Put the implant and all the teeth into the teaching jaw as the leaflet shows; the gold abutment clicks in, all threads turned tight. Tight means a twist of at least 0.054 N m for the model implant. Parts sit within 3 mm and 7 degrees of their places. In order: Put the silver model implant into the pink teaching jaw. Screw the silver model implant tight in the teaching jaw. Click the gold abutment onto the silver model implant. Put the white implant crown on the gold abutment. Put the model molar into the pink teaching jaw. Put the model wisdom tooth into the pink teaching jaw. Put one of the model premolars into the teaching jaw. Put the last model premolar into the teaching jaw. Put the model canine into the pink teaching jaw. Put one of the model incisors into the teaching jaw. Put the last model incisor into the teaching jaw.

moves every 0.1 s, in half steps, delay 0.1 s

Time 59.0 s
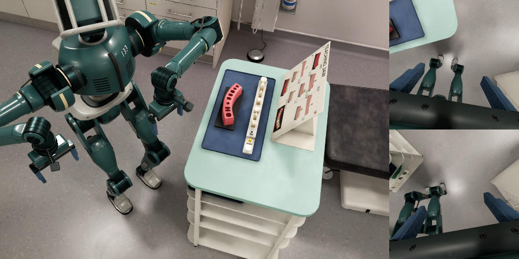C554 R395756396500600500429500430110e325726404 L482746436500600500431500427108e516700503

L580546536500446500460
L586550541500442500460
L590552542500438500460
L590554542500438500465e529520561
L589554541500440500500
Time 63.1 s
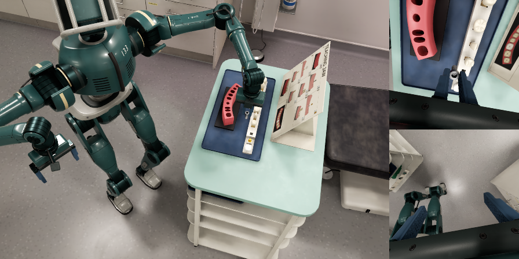C554 R395756396500600500429500430110e325726404 L560795489501600499597499475017e534724555

L441502581
L444500581
L448502577
L461512556
L474520533
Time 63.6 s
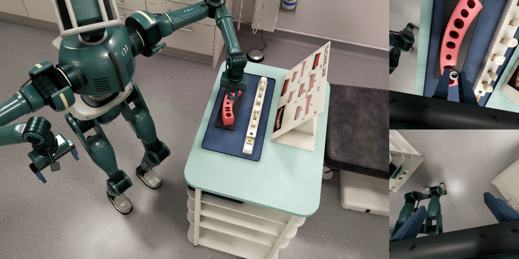C554 R395756396500600500429500430110e325726404 L545796510500600499597500475017e526728580

L490516515
hold
L500502500
hold
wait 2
L500510500
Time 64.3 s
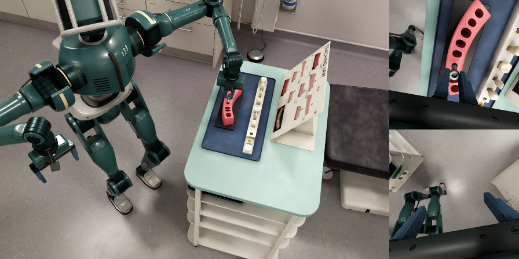C554 R395756396500600500429500430110e325726404 L543799513500600499597500475017e523730584

L500522500
L500528500
L501528498
L500528500
L500524500
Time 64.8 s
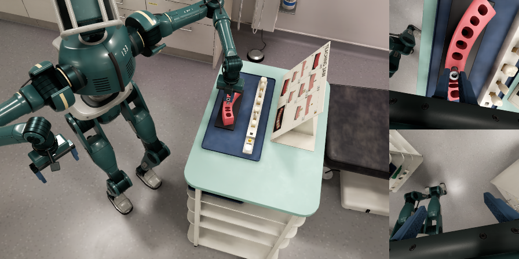C554 R395756396500600500429500430110e325726404 L543804513500600499597500475017e524731583

L499514502
hold
L499504502
hold
L499504502500506500500
L499504502500542500500
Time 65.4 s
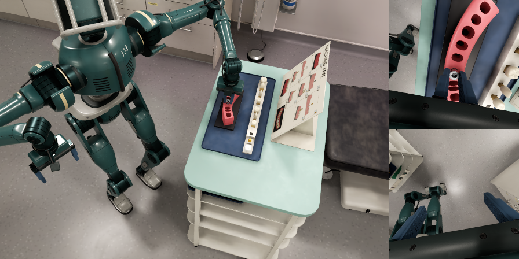C554 R395756396500600500429500430110e325726404 L543806513500600499597500474017e524731582

L499504502500580500500
L499504502500600500500e498496499
L499504502500604500500
L499504502500604500500
L500504500498604499500
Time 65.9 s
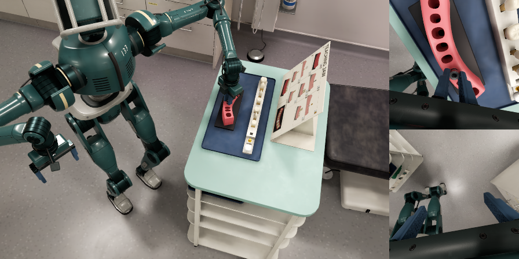C554 R395756396500600500429500430110e325726404 L543807513500600500553500415017e524731582

L500504500498604499500
L500504500498604499500
L500504500500604500500e498496499
L500504500500604500500
L500504500499604502500
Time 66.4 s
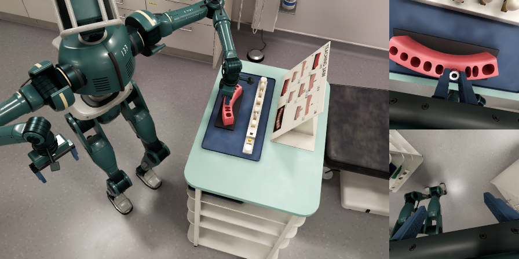C554 R395756396500600500429500430110e325726404 L543807513500600499463499407017e524731583

L498504499499598502510
L498504499500562500507
L501502498498526499500
hold
L500500500500492500500
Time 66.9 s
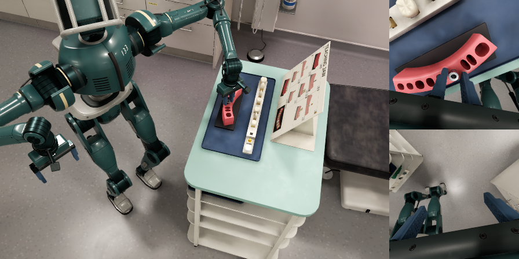C554 R395756396500600500429500430110e325726404 L543807513499600499419499442024e524731582

L500500500500454500500
L500500500500414500500
Re502500501 L500498500502392501500e500494500
L499500502502388501500
L501498498500388500500
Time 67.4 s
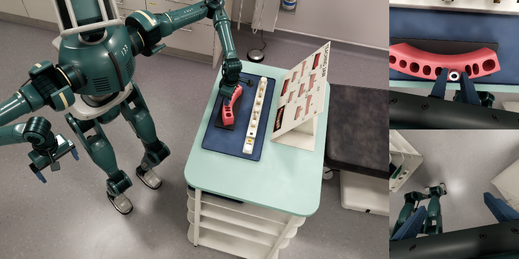C554 R395756396500600500429500430110e325726404 L543807513499600499458499409024e524731582

L500500500500388500500
L500500500500388500500
L500500500500388500500
L500500500500388500500e498496499
L499500502500388500500
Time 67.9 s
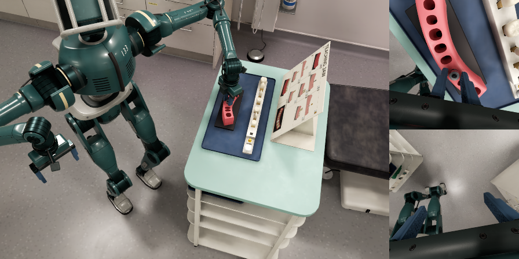C554 R395756396500600500429500430110e325726404 L543807513500600500564500423024e524731582

L500498500500388500500
L500500500502388501500
L500500500502390501500
Re502500501 L500500500500388500500e501496498
L500500500500388500500
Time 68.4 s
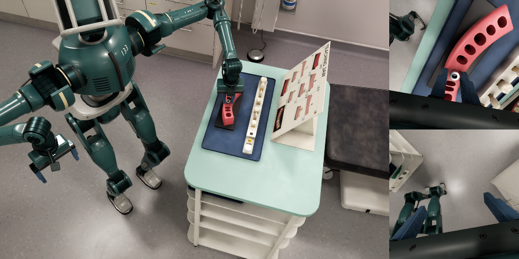C554 R395756396500600500429500430110e325726404 L543807513499600500599500514024e525731582

L500498500500388500500
L500500500500388500500
L500500500500388500500
L500500500500390500500
L499500502502390501500e498496499
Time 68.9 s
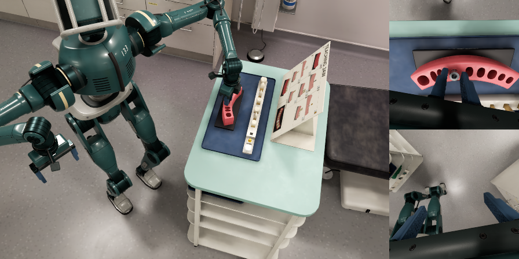C554 R395756396500600500429500430110e325726404 L543807513499600500540501592024e524731582

L500500500502388501500
L501498498500396500500
L500500500500434500500
L500500500500474500500
hold
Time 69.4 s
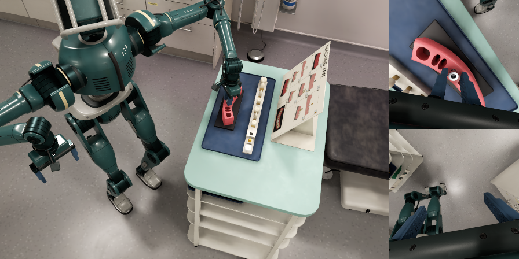C554 R395756396500600500429500430110e325726404 L543807513499600499462500592024e524731583

L500500500500500500476
hold
L500500500
hold
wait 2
L499500502500546500500
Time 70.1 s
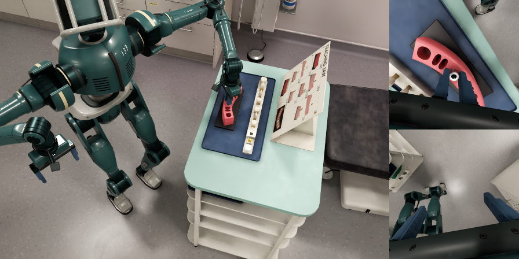C554 R395756396500600500429500430110e325726404 L543807513499600499461500592017e524731582

L499500502500592500500
L499500502500610500500
Re502500501 L500500500500612500500e503494497
L500500500500612500500
L500500500498612499500
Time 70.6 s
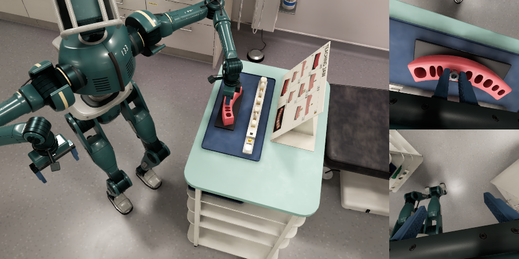C554 R395756396500600500429500430110e325726404 L543807513499600500532500595017e525731582

L500500500498610499500
L498500499498612499500
L498500499500612500500
L498500499500612500500e498496499
L498500499499612502500
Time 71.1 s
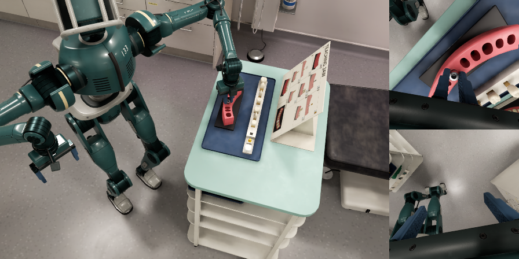C554 R395756396500600500429500430110e325726404 L543807513500600500597500523017e524731582

L498500499499612502500
L498500499497612500500
L497500497497612500500
L497500497500612500500e498496499
L496500499500612500500
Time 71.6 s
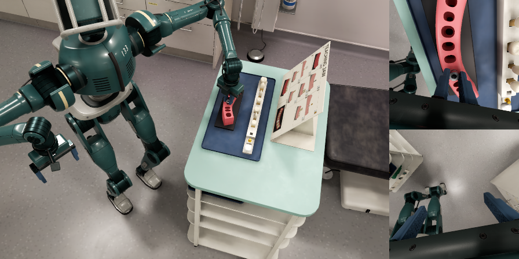C554 R395756396500600500429500430110e325726404 L544807513500600499577500436017e524731583

L496500499500612500500
L496502499499612502500
L496502499499612502500
Re502500501 L496502499499612502500e500494500
L496502499499612502500
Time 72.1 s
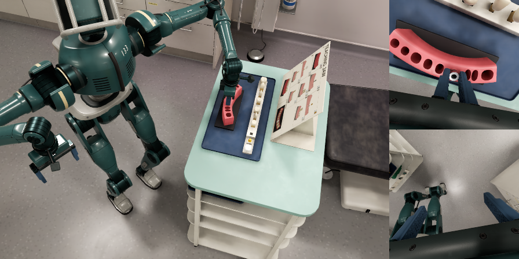C554 R395756396500600500429500430110e325725404 L544807513500600499476499403017e524731582

L497502500500604500510
L496502502499566502507
L497500500499526502500
hold
L500500500500492500500
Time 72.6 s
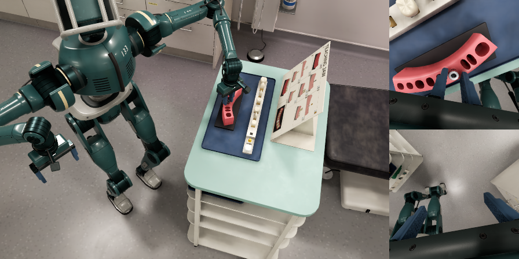C554 R395756396500600500429500430110e325726404 L543807513499600499419499442024e524731582

L500500500500454500500
L500500500500412500500
L500500500500392500500
L500500500502388501500e500498497
L500500500502388501500
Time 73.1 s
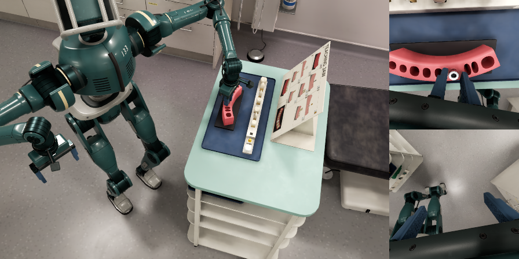C554 R395756396500600500429500430110e325726404 L543807513500600499458499409024e524731583

L500500500500388500500
L500500500500390500500
L502500501502390501500e498494499
L500500500502388501500
L500500500500388500500
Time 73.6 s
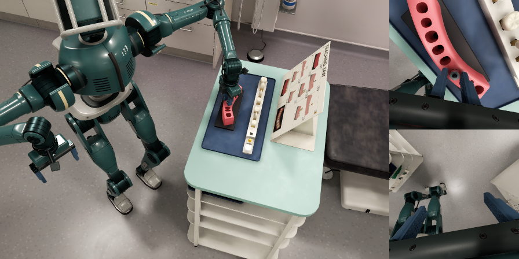C554 R395756396500600500429500430110e325725404 L543807513499600499556500417024e524731582

L499502502500388500500
L500500500500388500500
L500500500502388501500
L500500500502388501500e500494497
Re500506497 L500500500500388500500
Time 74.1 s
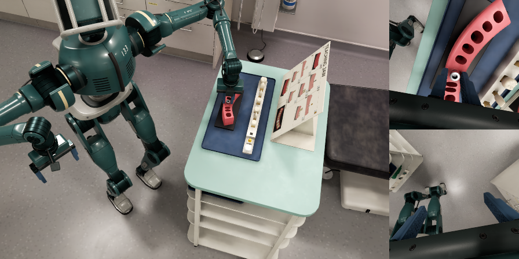C554 R395756396500600500429500430110e325725404 L543807513500600500600500493024e524731582

L501500498501388498500
L500500500502388501500
L500500500502388501500
L500500500500388500500
L500500500500388500500e498496499
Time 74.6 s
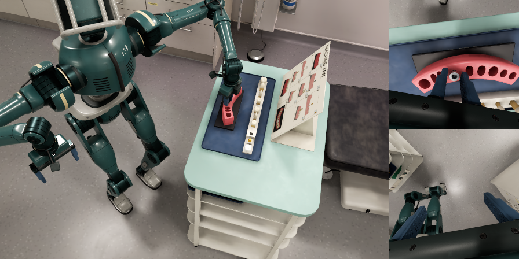C554 R395756396500600500428500430110e325726404 L543807513499600500557501582024e525731582

L500500500500388500500
L500500500502396501500
L499500502502434501500
hold
L500500500500496500500
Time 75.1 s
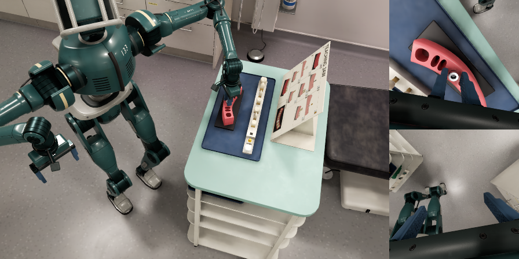C554 R395756396500600500429500430110e325726404 L543807513498600500463500593024e524731582

L500500500500500500475
hold
L500500500
hold
hold
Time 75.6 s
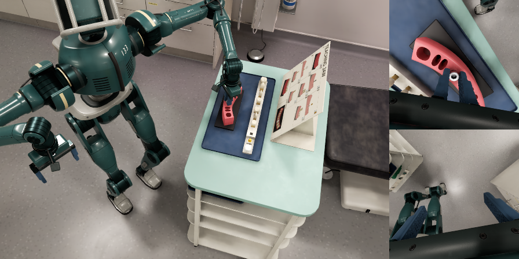C554 R395756396500600500429500430110e325726404 L543807513499600500461500592018e524731582

hold
L499500502500546500500
L499500502500590500500
L500502500500610500500
Re502500501 L500502500498612499500e501494498
L500502500498610499500
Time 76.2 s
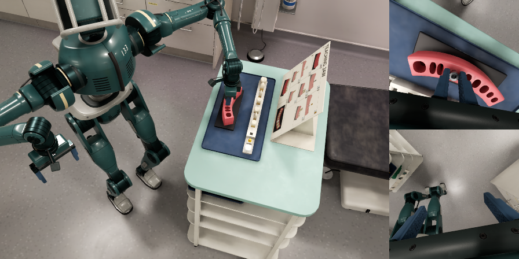C554 R395756396500600500429500430110e325726404 L543807513499600500513500599018e525731582

L500502500498610499500
L500502500500612500500
L500502500500612500500
L498502499497612500500
L498502499497612500500
